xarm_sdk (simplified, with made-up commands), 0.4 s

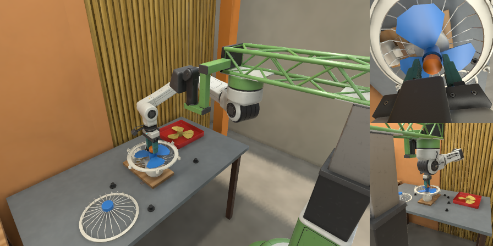R 720 212 190, 0 0 -100, -100 7 0, 47. Base. Camera -92 765 873, 62 -62 -48, -71 -71 -1
arm.set_servo_cartesian([719.6, 212.4, 189.8, 179.9, -0.2, -94.2])
arm.set_gripper_position(424)
base.move(0.0, 0.0, 0.0)

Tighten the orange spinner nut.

arm.set_servo_cartesian([719.6, 212.6, 190.1, 180.0, 0.2, -44.1])
base.move(0.1, 0.0, 0.0)
